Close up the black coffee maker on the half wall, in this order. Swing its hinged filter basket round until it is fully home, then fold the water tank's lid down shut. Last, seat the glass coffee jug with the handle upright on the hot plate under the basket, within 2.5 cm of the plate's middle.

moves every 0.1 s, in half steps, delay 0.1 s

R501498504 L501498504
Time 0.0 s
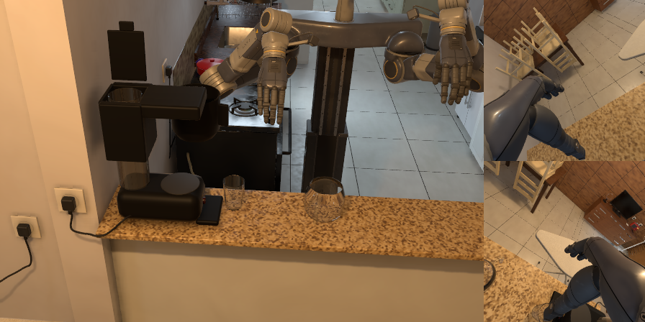C532 R524663580500600500492500400096t515488623i521606624m504606625r487607622l472604602e483668637 L629643571500600500508500600096t515512623i521394624m504394625r487393622l472396602e675651622

R497500514e492500507
R493504531498500501500e475494525
R485508555496498500500e453492551
R478512580494498500500e437490576
R470518604492498501500e428490606 L498500505
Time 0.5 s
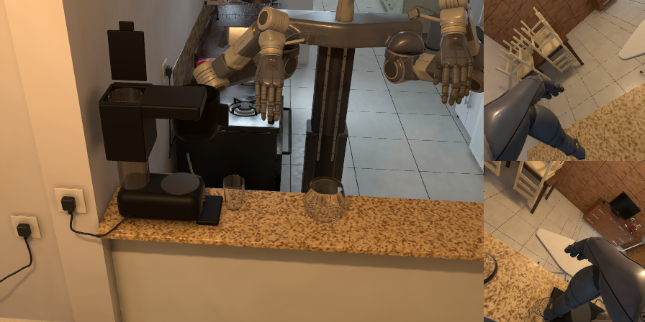C532 R521665590499600497493497400096t515488623i521606624m504606625r487607622l472604602e473666648 L629643571500600500508500600096t515512623i521394624m504394625r487393622l472396602e675651622

R467520618491498499500e425490637
R465520625491496499500e436490660
R466522627493496498500e456494678
R468522626493496498500e476526668
R503498501500500500500e500500496
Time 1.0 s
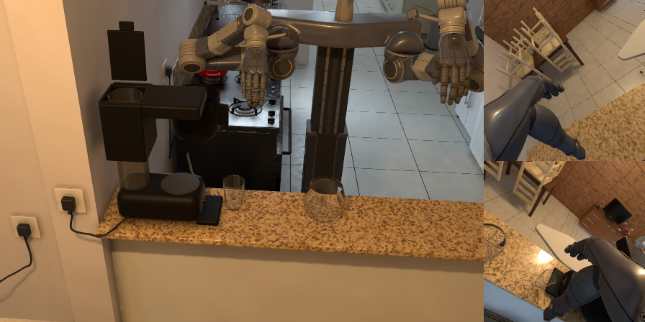C532 R512671623500599488495488401096t515488623i521606624m504606625r487607622l472604602e459667692 L629643571500600500508500600096t515512623i521394624m504394625r487393622l472396602e675651622

hold
hold
hold
L501496508
R499496513
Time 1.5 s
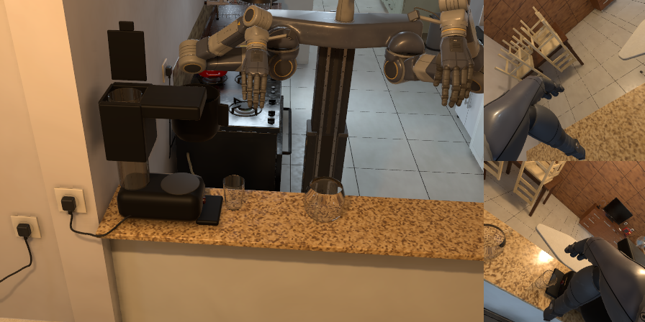C532 R514670615499600490495490401096t515488623i521606624m504606625r487607622l472604602e459664683 L629643570500600501508499600096t515512623i521394624m504394625r487393622l472396602e675651622

R495500521e498500518 L501504513e508504503
R493504533498500501500e497498546 L501520504e512510504
R489508554496498500500e495518569 L502536499e520518507
R482512580494498500500e497550581 L502544499e529520512
R470518604494498500500e506582592 L503544501e527514515
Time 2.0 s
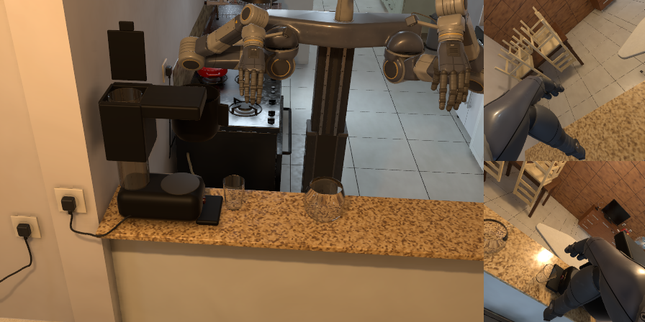C532 R511672628499599487496487401096t515488623i521606624m504606625r487607622l472604602e459669697 L629650571500600500508500600096t515512623i521394624m504394625r487393622l472396602e679654624

R461522619494498500500e518612590 L501536504e524506518
R436530600494498500500e533632569 L500522506e518502512
R406540562e544634547 L500508504
R387544523500500500500e546614525
R381546493e538584504
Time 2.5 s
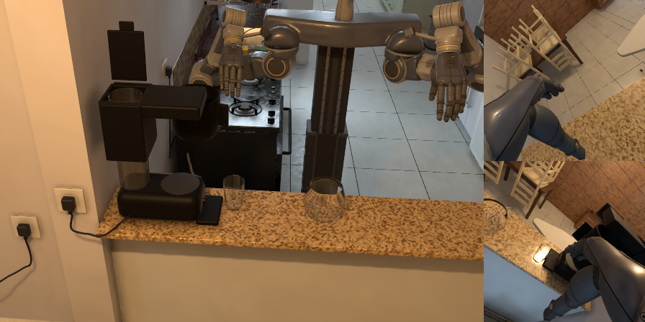C532 R490681648500598481497481402096t515488623i521606624m504606625r487607622l472604602e468702714 L629655572500600500508500600096t515512623i521394624m504394625r487393622l472396602e683655626

R418538461498510501500
R478526433491528504500
R517514429487536505500
R530506439484534504500
R529506448487530505500
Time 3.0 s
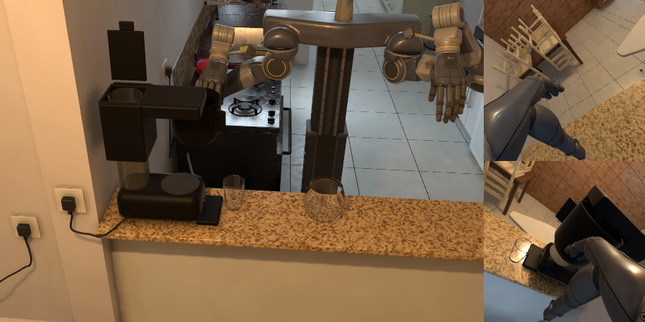C532 R483687632493596474475473407096t515488623i521606624m504606625r488606622l472604602e470710707 L629655571500600500508500600096t515512623i521394624m504394625r487393622l472396602e683655626

R523506448489530504500e482478466
R516506448489530504500e478466466
R512506448487530505500e479468452
R507506448487530505500e482470438
R506504448488530507500
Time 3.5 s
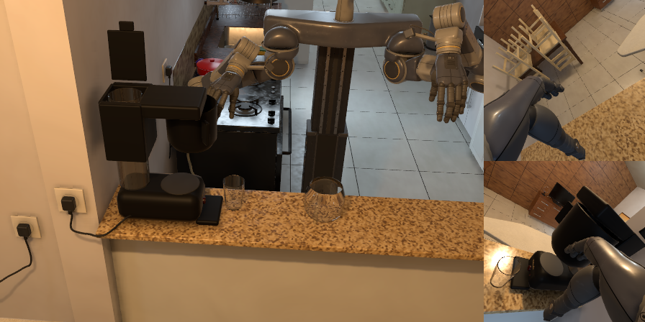C532 R487689617480592467452462421096t515488623i521606624m504606625r488607622l472604602e465702695 L629655571500600500508500600096t515512623i521394624m504394625r487393622l472396602e683655626

R502504450490532508500
R498504451490530508500
R496504457490526508500
R494502468492520507500
R496500478495516504500
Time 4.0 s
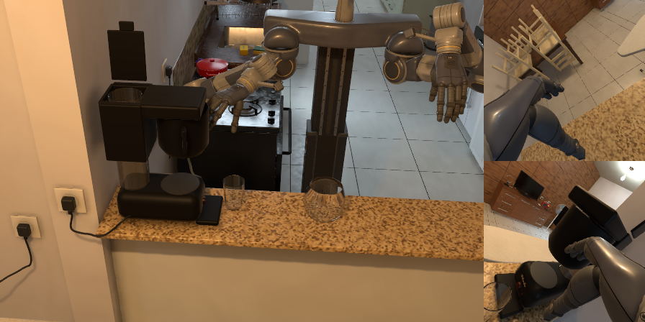C532 R485691604466588466437452439096t515488623i521606624m504606625r488607622l472604602e464696678 L629655571500600500508500600096t515512623i521394624m504394625r487393622l472396602e683655626

R497500486497512503500
R497500493497506503500
R500500500498502501500e499494498
hold
R501498504
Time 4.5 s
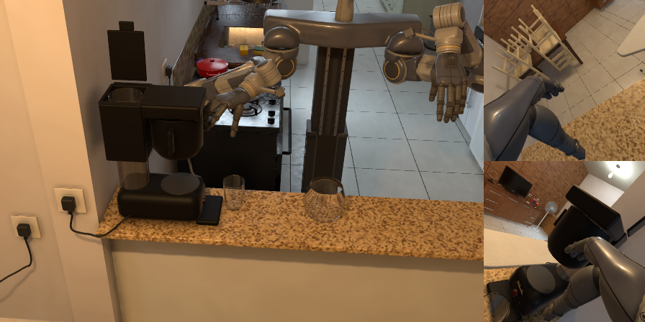C532 R485691602462586467434450444096t515488623i521606624m504606625r488607622l472604602e464694674 L629655571500600500508500600096t515512623i521394624m504394625r487393622l472396602e683655626

hold
hold
hold
R501498504 L502498506
hold
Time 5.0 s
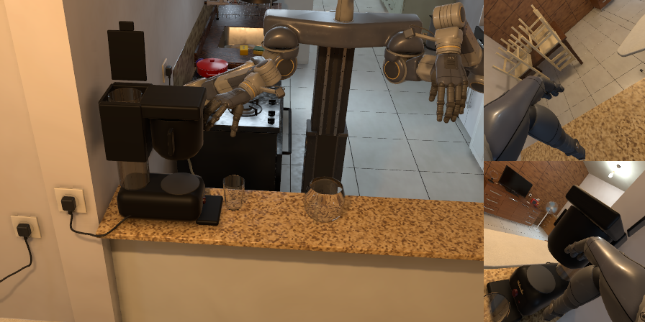C532 R485691602462587467434450444096t515488623i521606624m504606625r488607622l472604602e464694674 L629655571500600500508500600096t515512623i521394624m504394625r487393622l472396602e683655627

hold
hold
R502498506t500501500i500499500m500499500r500499500
R509494518500498500500t500509501i500491501m500491500r500491500l500493504
R516488535500494500500t500512501i500487501m500488500r500488500l500491505
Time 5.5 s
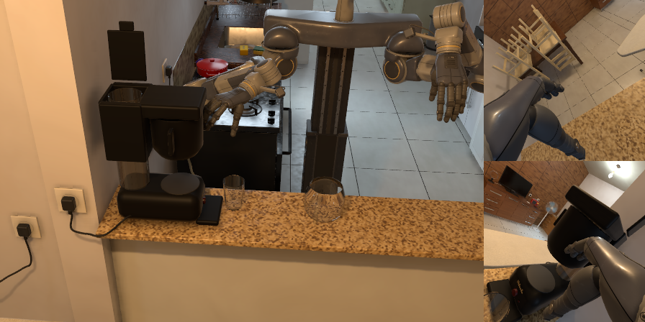C532 R486690603463587467435450443096t515491624i521602625m504603625r488604622l472603603e464694674 L629655571500600500508500600096t515512623i521394624m504394625r487393622l472396602e683655627

R524478557500490500500t500515501i500486501m500488500r500488500l501491504e492494518
R523462575498486501500t500513500i500488500m500488500r500488500l501490504e482466541
R490434568495486504500t500512500i500489500m500488500r500488500l500492502e470432589
R452410553494488507500t500513500i500489500m500488500r500488500l500487501e476426630
R435400543492488507500t500512500i500488500m500488500r500488500l500488500e495460624
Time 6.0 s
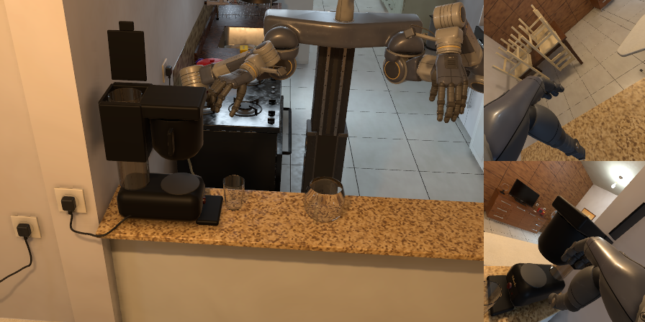C532 R484676618464584460443446438055t515512624i521581626m504583625r488583622l473585609e459683694 L629655572500600500508500600096t515512623i521394624m504394625r487393622l472396602e683655627

R431398538491488506500t500510500i500488500m500488500r500488500l500488500e506498592
R430398534491488506500t500509500i500487500m500488500r500488500l500488500
R429398532490490508500t500509500i500487500m500488500r500488500l500488500e506518515
R429400532490490508500t500510500i500488500m500488500r500488500l500488500e500516496
R425404527490490508500t500510500i500493500m500494500r500494500l500495500e498506477
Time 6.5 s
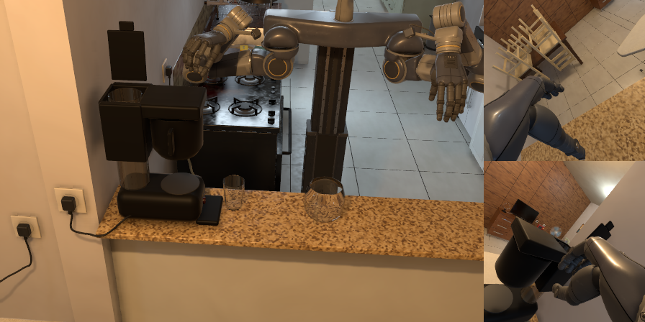C532 R465648627464578449453438437020t515527625i521561626m504564626r488564622l472565609e461684706 L629655571500600500508500600096t515512623i521394624m504394625r487393622l472396602e683655626

R411416509492490507500m500494500r500494500l500495500e495502470
R399430488491490506500t500504500e495498470
R392440478491492506500t500501499i500498499m500499499e495488476
R394444471492494507500t500506498i500496498m500498499e494478474
R412452455494494507500t500502500i500500499m500499500e494470462
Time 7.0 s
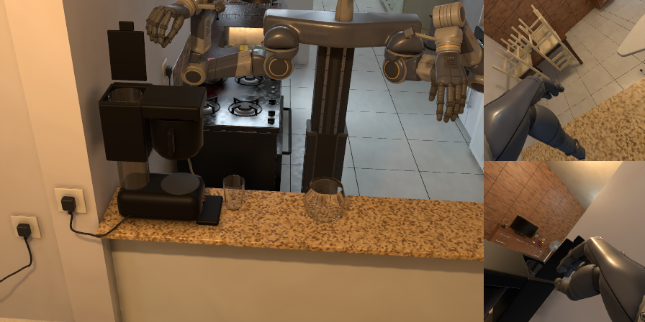C532 R437628624465573440462431438006t515536624i521556625m504558625r488558622l472560609e459681699 L629655572500600500508500600096t515512623i521394624m504394625r487393622l472396602e683655627

R435462439495496504500i500501501e495470455
R466474430500498500500i500502501e497466454
R490486426506500498500
R501496425509502496500
R499502427511502496500
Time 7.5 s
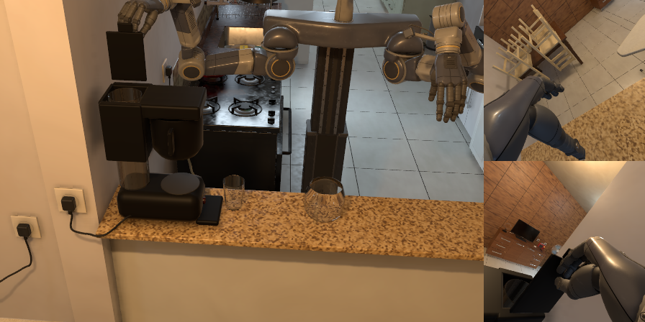C532 R427622605468575441463433435006t515536624i521557625m504557625r488558622l472560609e459671686 L629655571500600500508500600096t515512623i521394624m504394625r487393622l472396602e683655627

R498512430511502496500
R497520432511500496500
R497528437512500493500e510484460
R497536443512500493500e509490468
R499544449510500494500
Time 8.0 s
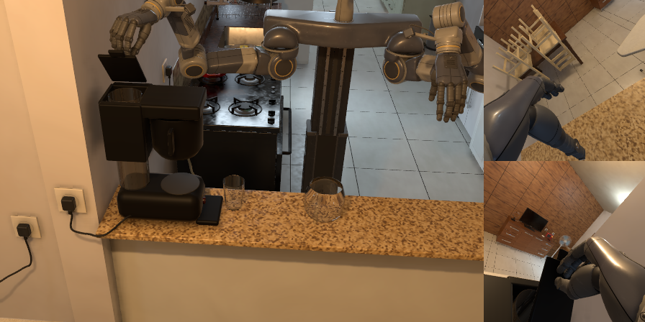C532 R425630586473583451459444428006t515536624i521557625m504557625r488558622l472560609e461665675 L629655571500600500508500600096t515512623i521394624m504394625r487393622l472396602e683655627

R500552455510500494500
R500554466510500494500
R499552475511500496500
R500540485507500497500
R502530493504500499500
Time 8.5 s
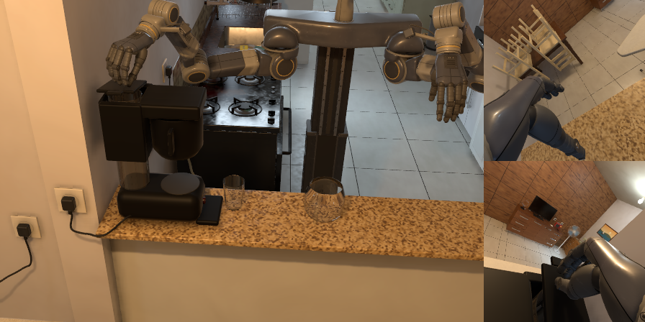C532 R425643577477588459457453423006t515536624i521557625m504557625r488558622l472560609e462667669 L629655571500600500508500600096t515512623i521394624m504394625r487393622l472396602e683655627

R504522499502500499500
R504522500502500499500
R502526499
R499530496503500497500t501495501
R497528493t501492502
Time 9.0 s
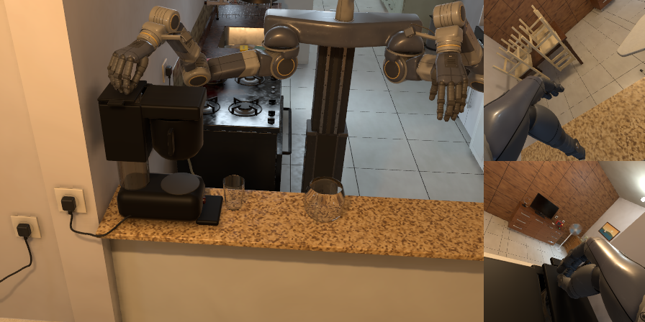C532 R425648577478589460456454422000t514543622i521557625m504557625r488558622l472560609e462671669 L630655572500600500508500600096t515512623i521394624m504394625r487393622l472396602e683655627

Rt501490503
R496518495t501487504
Rt501485505
Rt501483505
Rt501481506
Rt501480506
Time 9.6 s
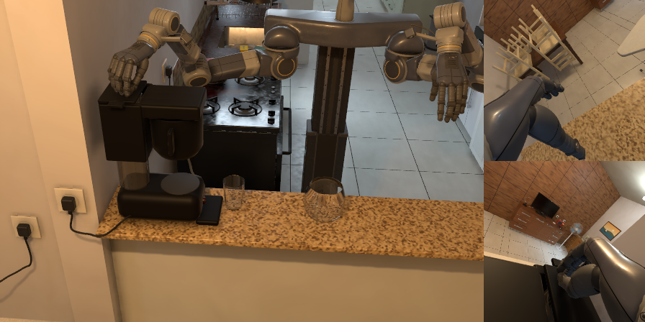C532 R426649576478589460456455422000t515545621i521557625m504557625r488558622l472560609e462672669 L630655572500600500508500600096t515512623i521394624m504394625r487393622l472396602e683655626

R495518498t501478506e507520484
Rt501476505e515532462
Rt500475504e525542447
R497522499t500474504e528540446
Rt500473504e531534447
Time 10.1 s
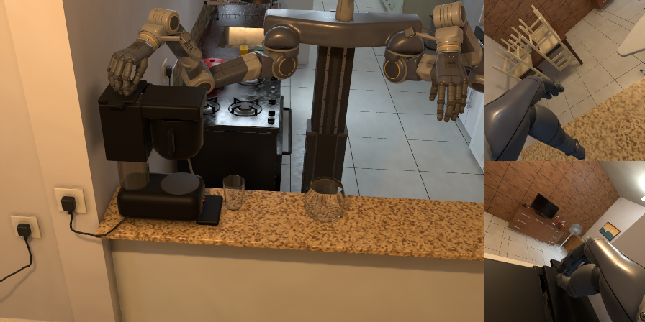C532 R425648576478589459456454423000t516542623i521557625m504557625r488558622l472560609e465676662 L629655572500600500508500600096t515512623i521394624m504394625r487393622l472396602e683655626

Rt500472505e535528446
Rt500471505e537524447
Rt500470505e541518445
Rt500469504e542514449
Rt500469504e543508451
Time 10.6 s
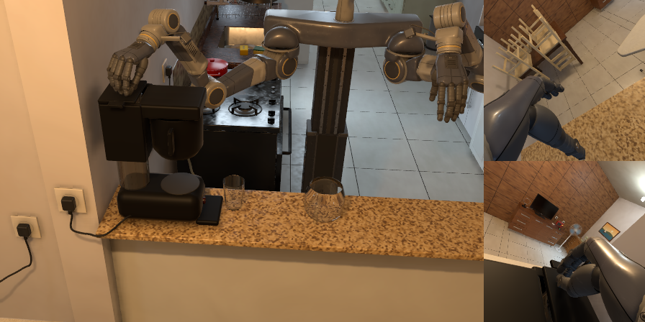C532 R425648576478589459456454423001t515541623i521557625m504557625r488558622l472560609e476680644 L629655572500600500508500600096t515512623i521394624m504394625r487393622l472396602e683655627

Rt501468503e546504452
Rt500467503e550500452
Rt500466503e550496457
Re549488459
Rt500467504e551482461
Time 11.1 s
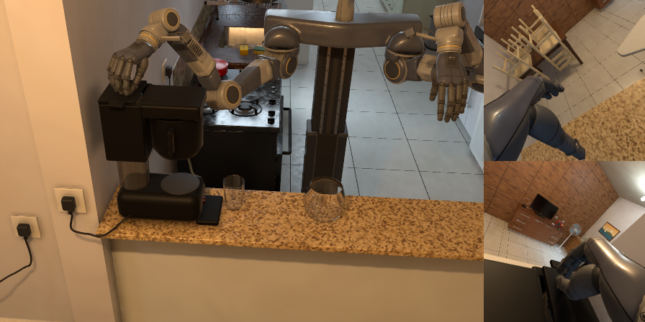C532 R425648576478589459456454423004t516538623i521557625m504557625r488558622l472560609e488676633 L630655572500600500508500600096t515512623i521394624m504394625r487393622l472396602e683655627

Re551480465
Re548478468
R496520501t500459502i500508500m500508500r500508500l500508500e543476477 Le500502500
R498506501t500450499i500516500m500515500r500514500l499514500e522474489
R503484501t501442495i500522500m500520500r500519500l499519501
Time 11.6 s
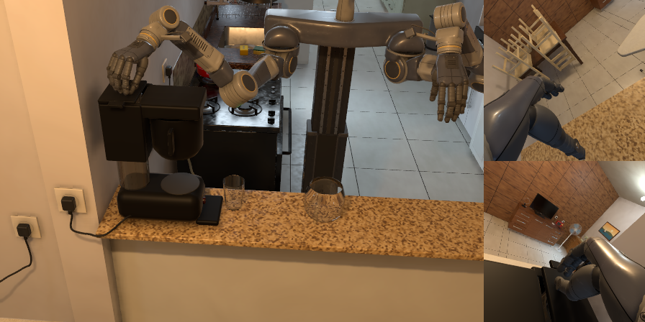C532 R425646576478589460456454423020t516530625i521565625m504565625r488565622l472568609e498667626 L630655571500600500508500600096t515512623i521394624m504394625r487393622l472396602e683655627

R512458504503502497500t502441490i500524500m500522500r500522500l500523499
R534444506499504492500t501456488i500519500m500517500r500517500
R578446506490508487500t502494498m500513500r500514499l502509498
R617464508488512481500t499518506
R633478506489514478500t498523507
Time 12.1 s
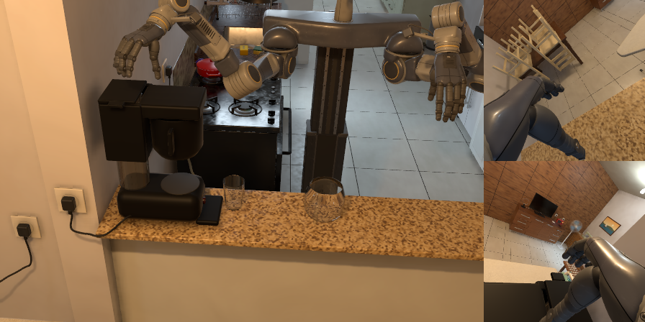C532 R437636576484589458449456426096t519478619i521591626m504590626r488590622l472591608e502660625 L628655572500600500508500600096t515512623i521394624m504394625r487393622l472396602e683655627

R635486505489514477500t497518504e593514470
R631504505489512477500t498511501
R624524505488512479500
R497500503500500500500
hold
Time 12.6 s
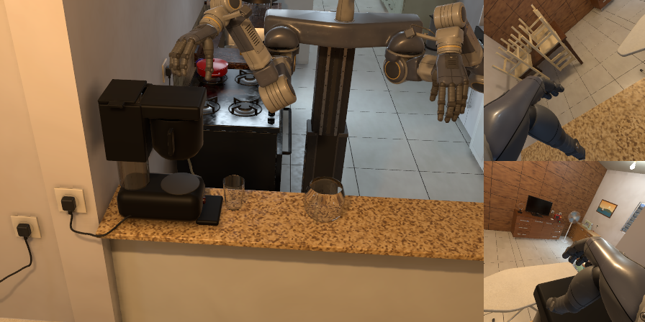C532 R467635576493587451435459436075t515502624i521592625m504592626r488592621l473591608e524667618 L630655571500600500508500600096t515512623i521394624m504394625r487393622l472396602e683655627

hold
R493502505
hold
hold
R513500501497502499500 L505508502
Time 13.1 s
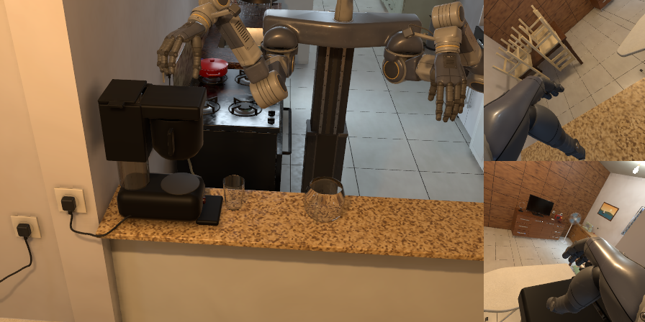C532 R462634577493588452436459435075t515502624i521592625m504592626r488592621l473591608e521665619 L629655572500600500508500600096t515512623i521394624m504394625r487393622l472396602e683655627

R522504500493508498500 L501522504e508510503
R538512498488514496500 L499534503e518508512
R557516497483518494500 L499540503e520512514
R573520495478522494500 L501544504e516520509
R583524491476526494500 L503546503
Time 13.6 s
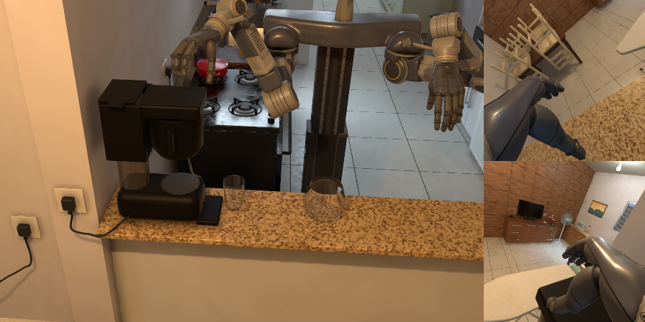C532 R475637575489581442426454450075t515502624i521592625m504592626r488592621l473591608e534676617 L629665572500600500508500600096t515512623i521394624m504394625r487393622l472396602e688658629

R588534494477524490500 L503542503
R591546497478518487500 L501536502
R590556499480510486500 L497524503
R586564501479504485500e568586548
R581568503481498484500
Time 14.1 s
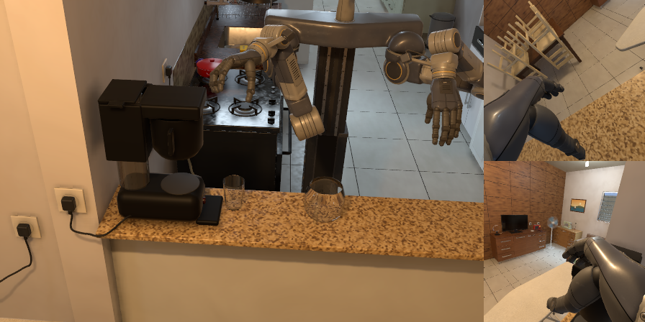C532 R498648573487569429416454471075t515502624i521592625m504592626r488592621l473591608e551695623 L630673571500600500508500600096t515512623i521394624m504394625r487393622l472396602e689664630

R579570504483496483500
R579572504483494485500
R579572504483494485500
R579572504485494482500
R579574504485492482500
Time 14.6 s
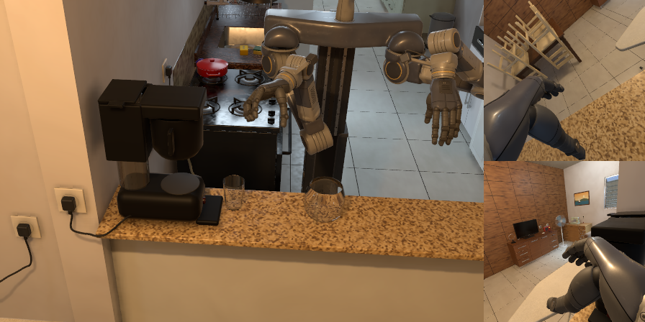C532 R523670572501556417410464474075t515502624i521592625m504592626r488592621l473591608e564723647 L629673571500600500508500600096t515512623i521394624m504394625r487393622l472396602e689664630

R579574504483494485500
R577572504483494485500
R575574511483494483500
R572578519485496482500
R563582529487496484500
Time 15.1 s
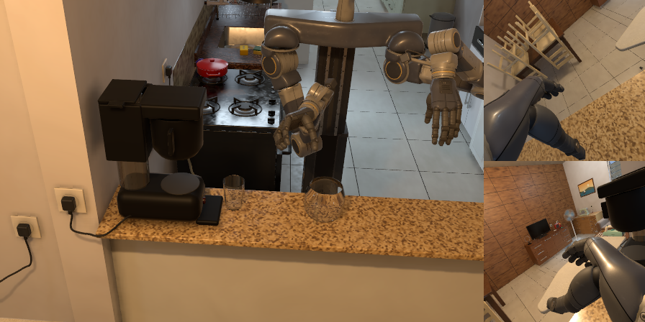C532 R545690574512541410407473475075t515502624i521592625m504592626r488592621l473591608e556741673 L629673572500600500508500600096t515512623i521394624m504394625r487393622l472396602e689664630

R553584542490498485500
R543584554490500487500
R535582562493500488500
R528582566495500487500
R527582569495500487500
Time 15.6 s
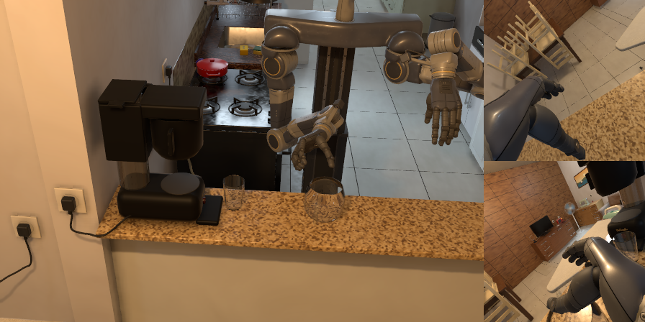C532 R558713589518531407405482476075t515502624i521592625m504592626r488592621l473591608e535747694 L629673572500600500508500600096t515512623i521394624m504394625r487393622l472396602e689664630

R524580566496502489500
R522574562496502489500
R520560550496502491500
R514542535498502494500
R508524520
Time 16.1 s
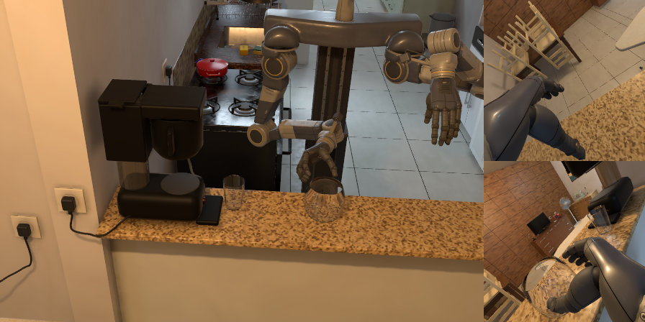C532 R564730603519525405403489478075t515502624i521592625m504592626r488592621l473591608e521746699 L629673572500600500508500600096t515512623i521394624m504394625r487393622l472396602e689664630

R502510510501500497500
R499500503
hold
hold
hold
hold
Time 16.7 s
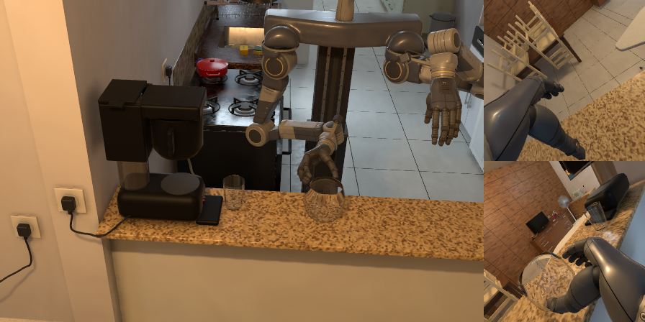C532 R564732604519526405403490478075t515502624i521592625m504592626r488592621l473591608e520746699 L629673572500600500508500600096t515512623i521394624m504394625r487393622l472396602e689664630

L497498503
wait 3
Rt500498500i500503499m500501499
Rt500488499i500514496m500508498r500504500l500501500
Rt498476494i500526490m500521494r500514497l499509497
R497500503t499470488i500526488m500531488r500527491l498517491
Rt502475485i500523487m500529486r500529487l497527480
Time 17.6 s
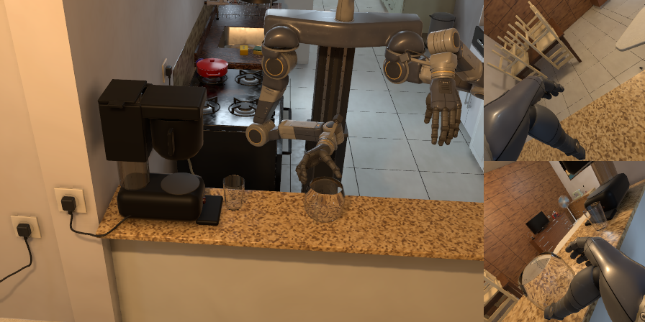C532 R564732604519526405403490478096t514479619i521616617m504613619r487608618l472599605e520746699 L629673572500600500508500600096t515512623i521394624m504394625r487393622l472396602e689664630

Rt500486489i500514491l497526479
Rt499494493i500507494m500508494r500510493
Rt500498497r500506495
hold
R500502496
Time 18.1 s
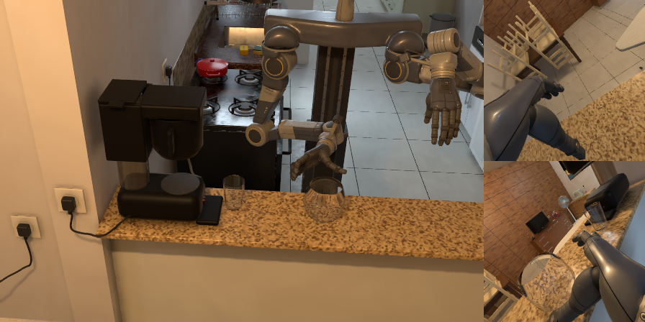C532 R564732604519526405403490478096t515464607i521629607m504631608r487629605l470623585e520746699 L629673572500600500508500600096t515512623i521394624m504394625r487393622l472396602e689664630

R500510485
R503520469
R504530455
R507530448
R508524443
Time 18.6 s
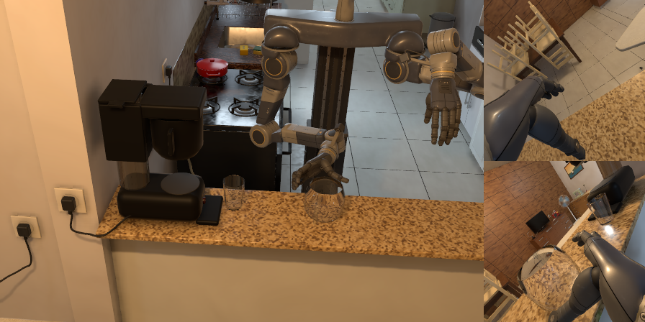C532 R565737595519526405403490478096t516464607i521629607m504631608r487631604l469624585e524746698 L629673572500600500508500600096t515512623i521394624m504394625r487393622l472396602e689664630

R508516450
R507508463
R504502473
R502500478
R501500487
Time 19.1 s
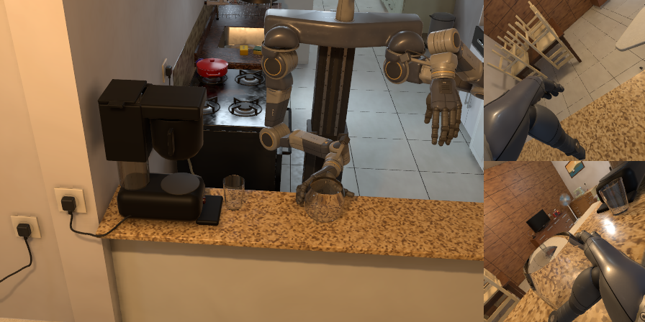C532 R567740583519526405403490478096t516464607i521630606m504631608r487631604l469624585e534747694 L629673572500600500508500600096t515512623i521394624m504394625r487393622l472396602e689664630

hold
Ri500500501
hold
hold
hold
hold
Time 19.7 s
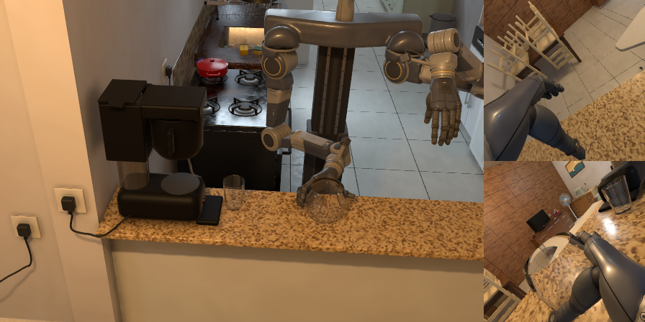C532 R567740582519526405403490478096t516464607i521630607m504631608r487631604l469624585e535747693 L629673572500600500508500600096t515512623i521394624m504394625r487393622l472396602e689664630

Rt503502504i502496505m500496506r498496505
Rt505511510r499496505
Rt506520514i502496504m499490505r499488507
Rt496516510i501495504m499487505r498487506
Rt491522509m497494505r495487506
Rt489536507i499495504m499487503r495487505
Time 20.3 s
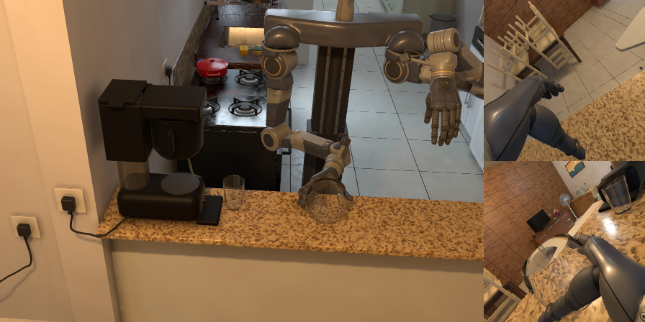C532 R567740582519526405403490478096t518481620i524625613m503619616r485617613l469624585e535747693 L629673572500600500508500600096t515512623i521394624m504394625r487393622l472396602e689664630

R498500501t487537505i499492505m501487503r496487504
Rt486538504i500487507m502487503r495486504
Rt487536503
Rt495534505r497486504
Rt503532505m502486503r498486504
